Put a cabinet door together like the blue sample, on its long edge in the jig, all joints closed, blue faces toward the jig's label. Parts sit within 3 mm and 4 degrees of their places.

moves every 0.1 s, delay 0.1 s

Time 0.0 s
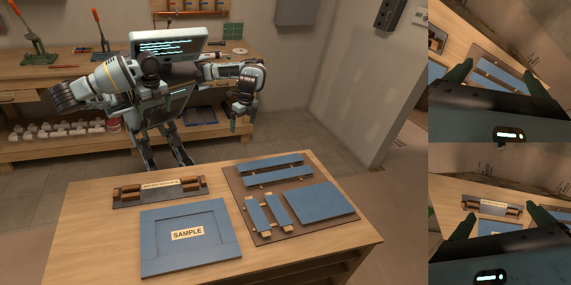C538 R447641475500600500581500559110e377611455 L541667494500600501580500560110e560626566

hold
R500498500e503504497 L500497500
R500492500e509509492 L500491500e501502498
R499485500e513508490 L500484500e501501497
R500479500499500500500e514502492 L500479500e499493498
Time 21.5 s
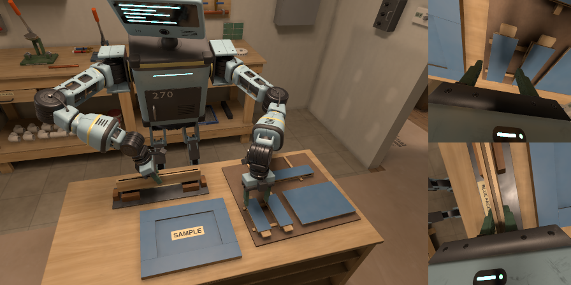C538 R452697438535593507521499402019e362618451 L548696408504599484597500526072e571630489

R500510501 L501515497
R499513501 L501518497500499499500
R500514500 L501520497
R500514500 L500520497
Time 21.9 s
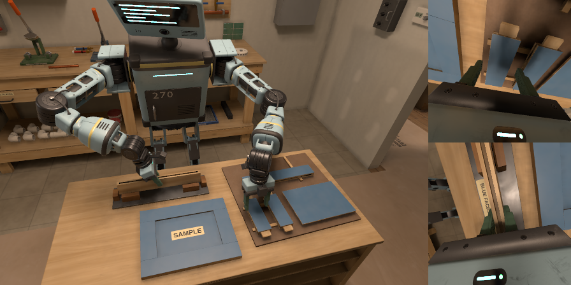C538 R451702438535593508521500402019e363621451 L548703407505599484596499526072e568634488

R500513500 L501518497
R500509500 L501514498
R500505500 L501508498
R500502500 L500504499
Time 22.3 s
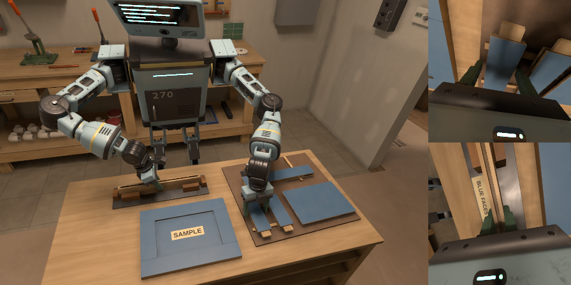C538 R452707439535593508521500402019e364623451 L549710406505599484596499527072e565637487

hold
hold
hold
R500501500500500500527 L500499500500500500460
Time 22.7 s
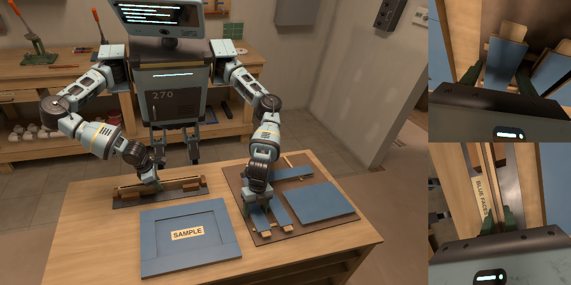C538 R452707439535593508521500402019e364624451 L549711406505599484596499526072e565637487

L500499500500500500460
R500501500 L500500500500500500460
L501500500500500500460
L501500500500500500490
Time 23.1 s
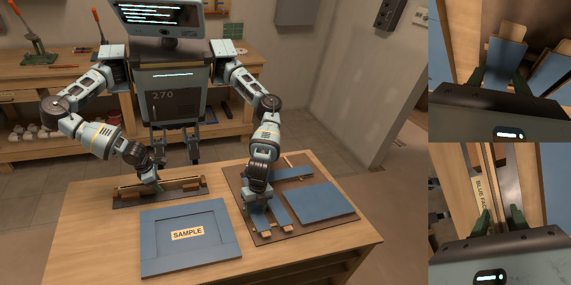C538 R452708439535593508521500402046e364624451 L549711406505599484596499526055e565637487

L500500500500500500490
R500496500 L500496500500500500490
R500489500 L500490500
R500480499500501500500 L499480500500500501500
R501471499501502499500e495484501 L498470500500499501500
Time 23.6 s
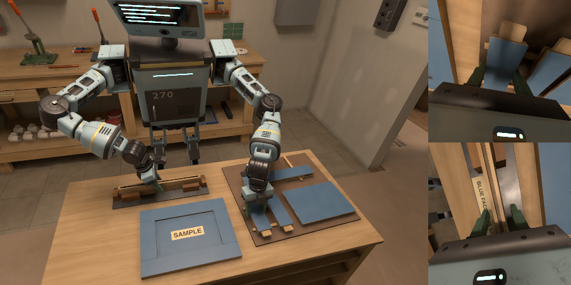C538 R452705438535593507521500402046e363621451 L549708406505599484596499526055e566635487

R505466497503504496500e494484502 L495465500499496503500
R508467495504506494500 L489468499498493506500
R510470492505508492500 L486474498497490508500
R512472490505510491500 L482478498496488510500
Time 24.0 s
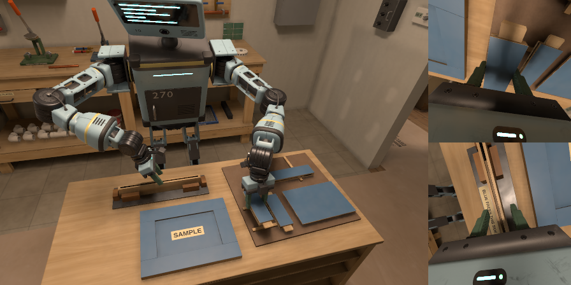C538 R454691437542591509514503401046e360616452 L545694406500598482594506534055e570629488

R513473489506511490500 L481478498495487511500
R514474489506512490500 L481479498495487511500
R513474488506512490500 L480480498495487512500
R513473488505511489500 L480480498495487512500
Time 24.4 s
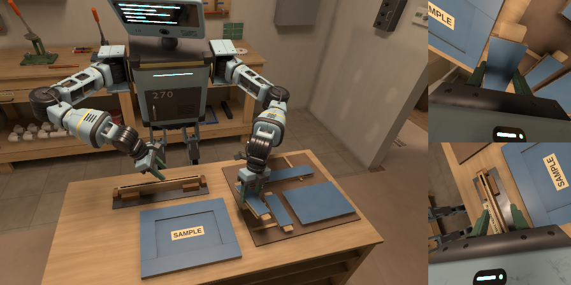C538 R460679432556583508498511401046e358616453 L537685405488596474583524550055e573628491

R513474488505512489500 L481480498495487511500
R514474487506512489500e498497501 L481479498495487511500
R514473487506512489500 L482479497495487511500
R513473487505512489500 L482479497496487511500
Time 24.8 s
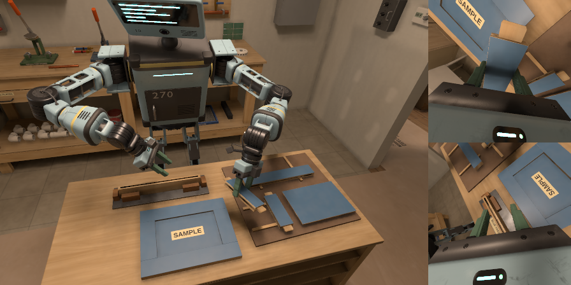C538 R465667426570572503483521404046e357615454 L529676404479591464566541563055e575628493

R512474487505512489500 L481479498496487511500
R512473487506512489500 L481479498495486511500
R513473487506512489500 L482479497495486511500
R513473487506512490500 L482479497495487512500
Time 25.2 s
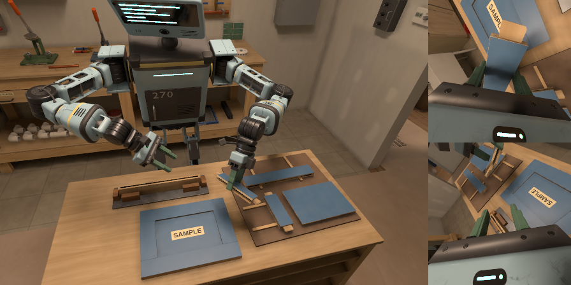C538 R471655420580559495470533410046e356614454 L520667403473584453544554572055e576628494

R513474487506511490500 L482478498495487512500
R512474487506511490500 L483479498495487511500
R512475487506512490500e505487498 L483479497495487511500
R513476487506511490500e507484498 L482479497495487511500e498498497
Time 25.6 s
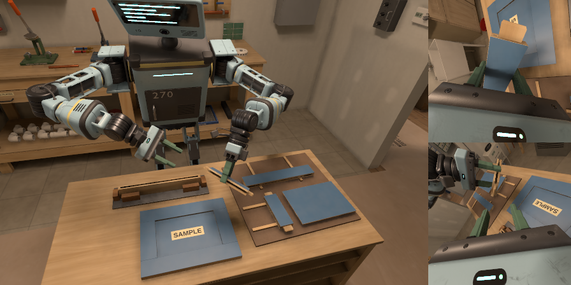C538 R476644414587548485461546420046e358611453 L513658402470575441519565574055e576628494

R515482488505509492500e511486496 L483479498495487511500
R519488488504507494500 L484479498495487511500
R523499490503505496500 L486484499497489509500
R527505490501503498500 L490488499498493506500
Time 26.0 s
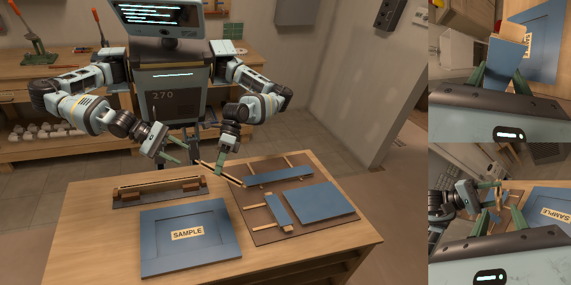C538 R484637409589539477457556429046e365606451 L505649401471566431493571570055e575628492

R529511491 L495493499498496503500
R529513492
R524511493
R517507495
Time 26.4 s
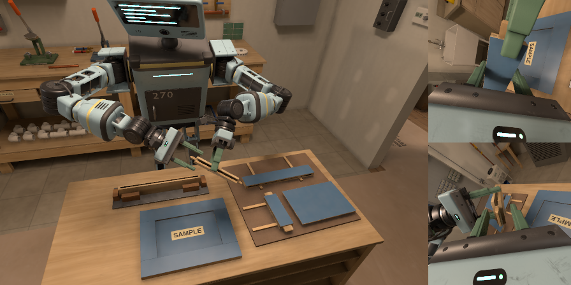C538 R496642405589538476457557430046e377608447 L504647401472563428487572568055e574628492

R509504497
hold
R500500500
hold
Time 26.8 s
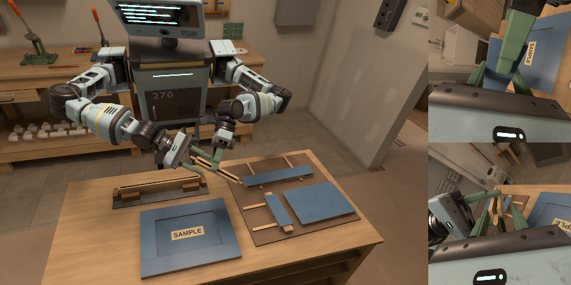C538 R500643404589538476457557430046e380608446 L503647401472563428487572568055e574628492

hold
R500500500501500500460
R500500500501500500460
R500500500500500500460
R500500500500500500468
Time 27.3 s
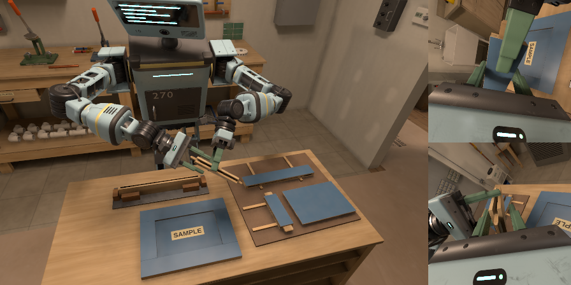C538 R500643404589538476457557430033e380609446 L504647401472563428487572568055e574628492

hold
hold
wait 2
L500499500500500500517
hold
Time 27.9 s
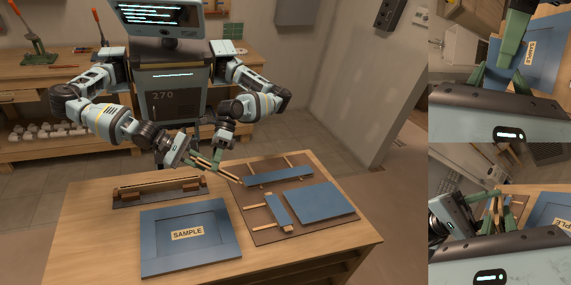C538 R500643404589538476457557430019e380609446 L504647401472563428487572568055e574628492

L500500501
hold
hold
L501500501
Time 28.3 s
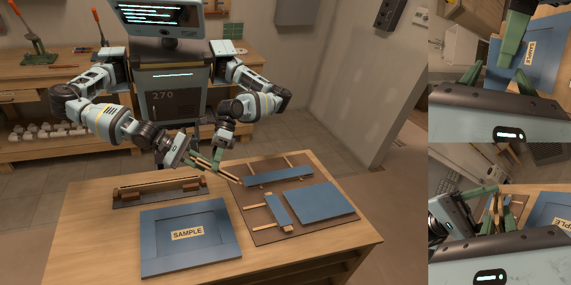C538 R500643404589539476457557430019e380609446 L503647401472563428487572568072e574628492

L502496504
R499499501499500500500 L504491510
R495500502499498502500 L506489515501502499500
R488502505498495505500 L508489518502504497500
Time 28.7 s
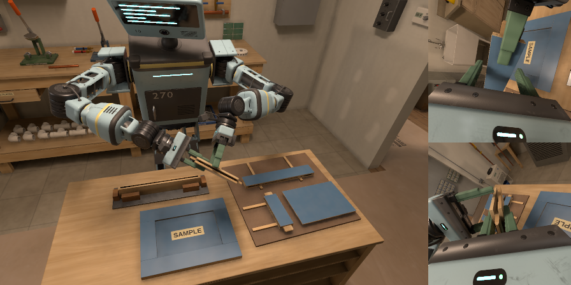C538 R499643404589540477457556429019e379609446 L505643405472564429488572569072e577627494

R480506508497493508500 L509493515503507494500
R473507510496491511500 L508500508504511491500
R469508511496489512500 L507506504504513489500
R469507512496488513500 L507509503505514489500
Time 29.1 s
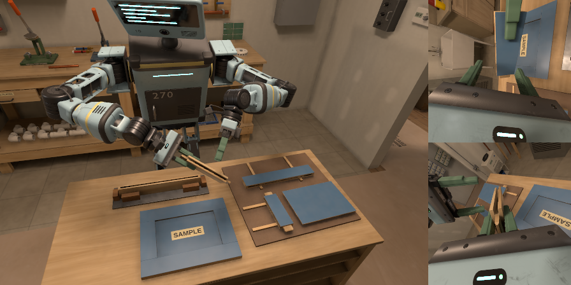C538 R490646408585550484458547422019e374611447 L509642409470570435504569572072e579624496

R469508511496488513500 L509510502505514488500
R468507511496488513500 L511510502505514488500
R468508511496489513500 L515514503505514488500
R468507511495489514500 L521519503505514489500
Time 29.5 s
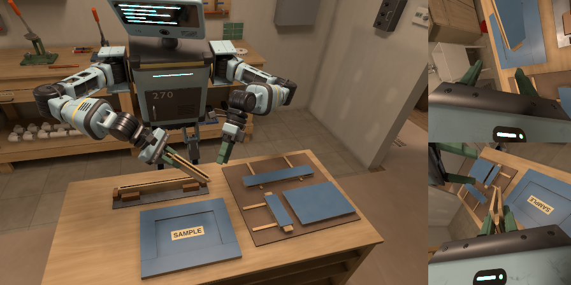C538 R474650413574568496465532412019e364610450 L514648410471580448535559573072e579621495

R468508511496488514500 L528525503505513489500
R468507510496488513500e489489506 L532529503505513488500
R467507510496489513500 L535531503505514488500
R467507510495489514500 L535531503505514488500
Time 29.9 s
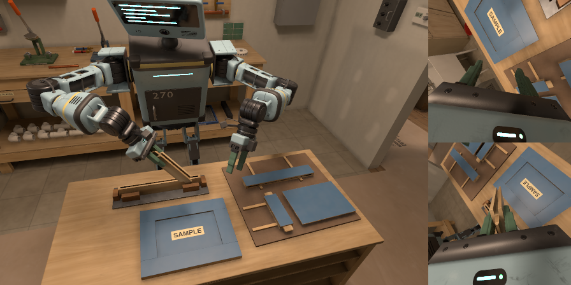C538 R460653418558581502476520405019e359606453 L527660411476588460558546567072e581622498

R467508510495489514500 L535531504505514488500
R467507510496489513500 L536530504505514488500
R467506510496489513500 L537531503505514488500
R467506509496488514500 L537533503505514488500
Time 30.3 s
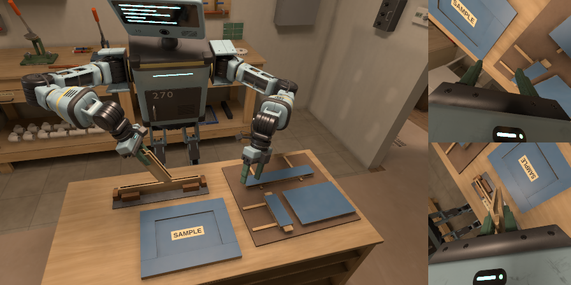C538 R445656423540592505489510401019e355603456 L543673413485595471578529555072e582625499

R467507509496488514500 L538532503504513488500
R466506509496489513500 L539532503504513488500
R466506509496489513500e490491508 L538531503505513489500
R466506509496489514500 L536530502505513489500
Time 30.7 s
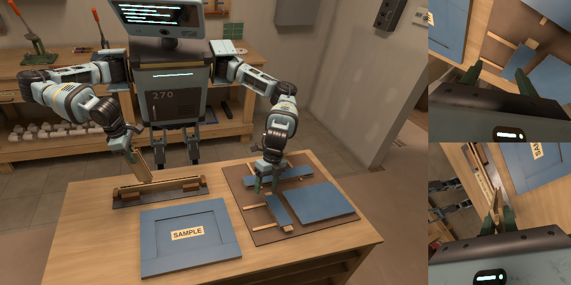C538 R430659427519598504505503400019e351600459 L560687414496598480591511539072e582628499

R469506508496489513500 L530525501504511490500
R472508507496490512500 L521518501503508493500
R478509505497493509500 L512510501501505496500
R487509503498496505500
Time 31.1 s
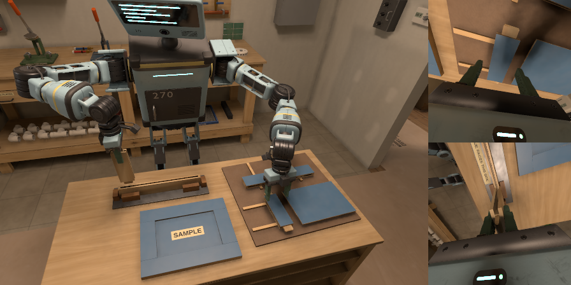C538 R418662430502600500519500402019e347599462 L570696414504599484596500527072e580630498

R494507502
R499503501500499501500
hold
hold
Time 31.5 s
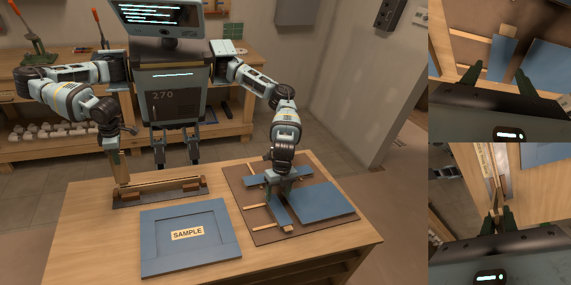C538 R417664431499600499521500402019e347600462 L570696414505599484596500527072e580630498

hold
R500501500 L500503499
R500503499 L501506499
R500506499 L501511498
R501508500 L501515497
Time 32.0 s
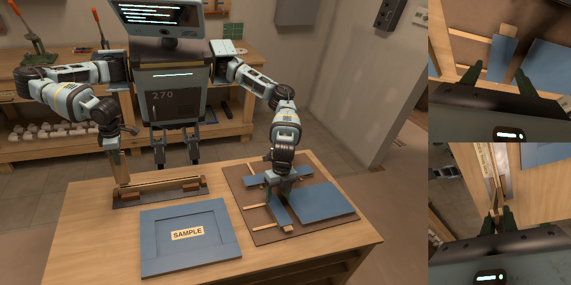C538 R417665430499600500521500402019e347601461 L570698414505599484596500527072e579631498

R500510500 L501519497
R500511500 L501520497500501500500
R500512500 L501519496
R500511500 L501518497
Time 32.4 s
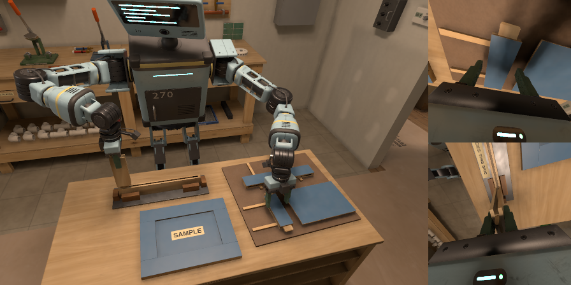C538 R417670430499600500521500402019e347603461 L570706413504599484597500526072e577635496

R500508500 L500514498
R500504500 L501508499
R500502500 L501504499
hold
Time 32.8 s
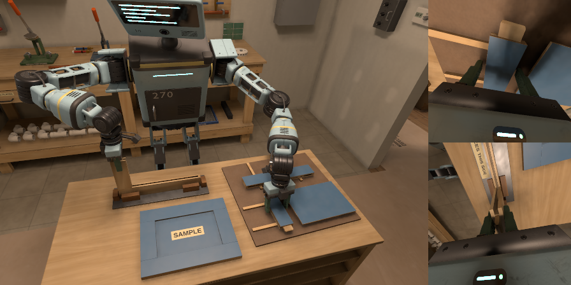C538 R417672430499600500521500402019e347604461 L571711412505599484597500526072e575637495

hold
hold
R500502500500500500527 L500499500500500500460
L500499500500500500460
L500500500500500500460
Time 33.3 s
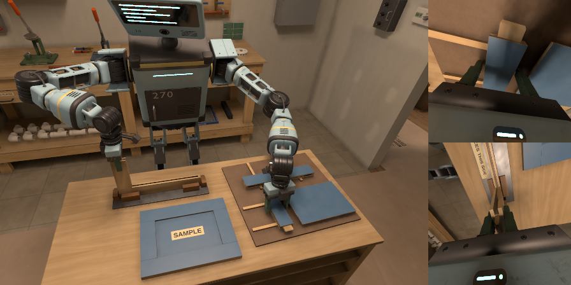C538 R417673430499600500521500402025e347604461 L571711412505599484597500526059e575637495

L500500500500500500460
L500500500500500500490
L500500500500500500490
R500496500 L500496500500500500490
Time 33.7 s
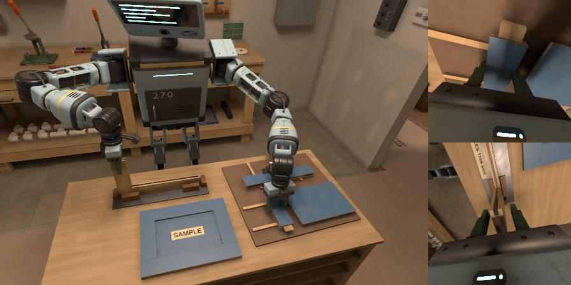C538 R417673430499600500521500402046e347604461 L571711412505599484597500526055e575637495

R500489500 L500489500
R500477500e499488503 L498478500
R500465500e500482504 L495468501499501500500
R504461499502501499500 L486464502496503501500
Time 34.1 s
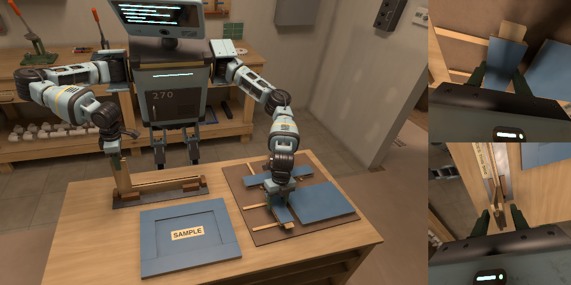C538 R417663430499600499521499402046e347599462 L570702412505598483597500525055e577633496

R510464498504504498500 L472469504492506501500
R518473495507507498500 L461475505489508502500e516490516
R527482491510509496500 L454477506486510503500
R533489489511511495500 L451477506485511503500
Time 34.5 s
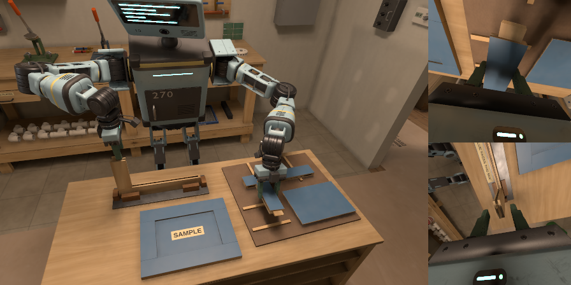C538 R425651428504599509512509401046e354595458 L554690414499594467599506514055e584629503

R534492489512512495500 L449479507485511503500
R534492489512512495500 L448478507485510503500
R535491489512512494500 L448478507486511502500
R535492489512512494500e530502489 L449477507486511502500
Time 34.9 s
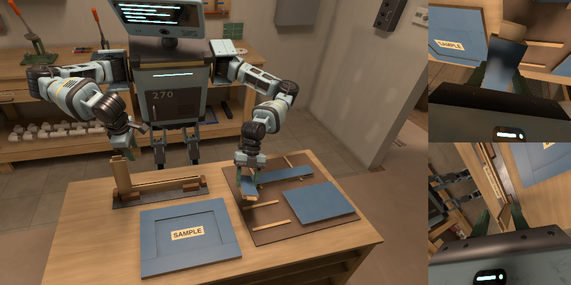C538 R440647423515596525495526404046e367596452 L532680417489585448599510496055e586629506

R534492489512513495500 L449478508485511503500
R534492489511513495500 L449478508485511503500
R535491489511512495500 L448477508485511503500
R535491487512512494500 L449477508485510503500
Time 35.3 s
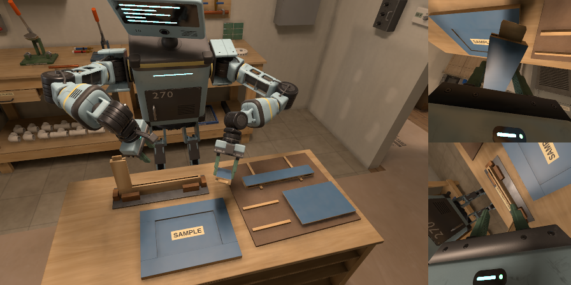C538 R455644417528588538480544412046e381598447 L509671421476570433597511477055e584631504

R535492487512512494500 L452479508486510502500e490506488
R535492487512512495500 L459482507488509502500e490504489
R535491487511512495500 L471486505492506502500
R534494490510511495500 L484492503495503501500
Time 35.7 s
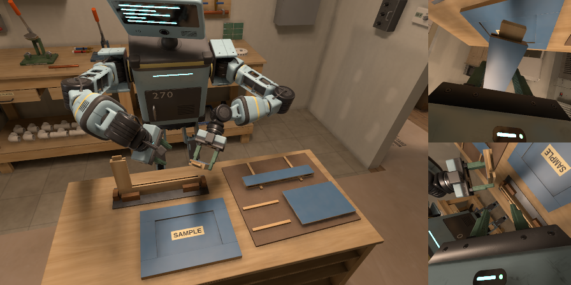C538 R468640412541579546471559425046e393602445 L493663424466558426593509464055e581633500

R531502495508509496500
R526510503506506498500
R522518511502503499500 L500500500
R519524515500502499500
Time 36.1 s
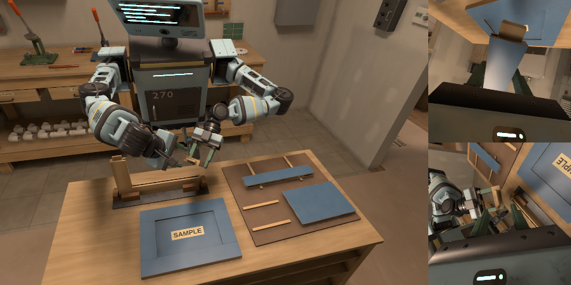C538 R482644412550571549466568435046e405607445 L490662425464556425592509462055e580634499

R517524516
R514521514500500500500
R511514510
R506508506
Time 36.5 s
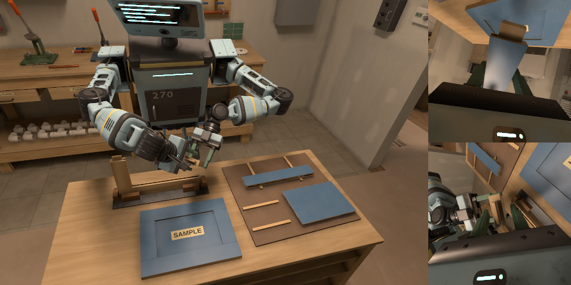C538 R488652418551571548466568436046e404611445 L490662425464556425592509463055e579634499

R502503503
hold
hold
hold
R500500500500500500460
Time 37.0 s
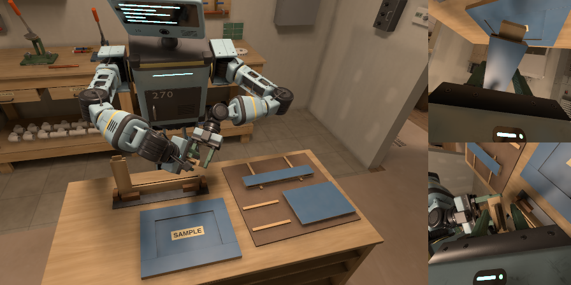C538 R489653419551571548466568435046e404612445 L490662425464556425592509463055e579634499

R500500500500500500460
R500500500500500500462
hold
hold
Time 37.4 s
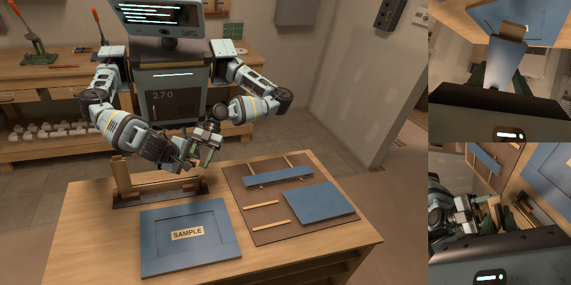C538 R489653419551571548466568435019e404612445 L490662425464556425592509462055e580634499

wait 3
L500500500500501500518
hold
L500499501500500500500
hold
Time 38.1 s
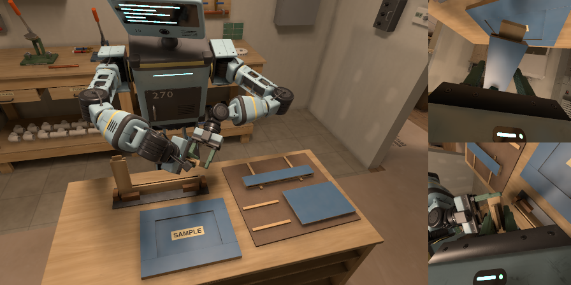C538 R489653419551571548466568435019e404612445 L490662425464556425592509462073e580634499

hold
L501500500
L503497505
R500500501499499500500 L505492511
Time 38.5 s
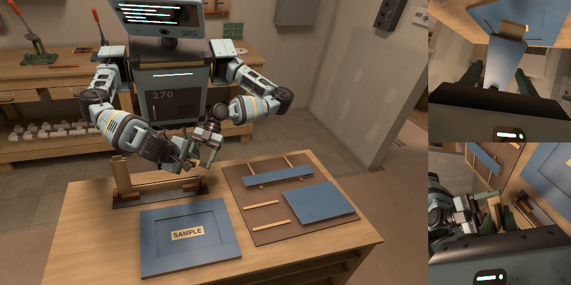C538 R489653419551571548466568435019e404612445 L491662425464556425592509462073e580634499

R500501505497497500500 L511487516501498501500
R499503509493494500500 L517484519503495502500
R498504513489492499500 L523485517506491503500
R497505516487490499500e485488500 L526487511508488504500
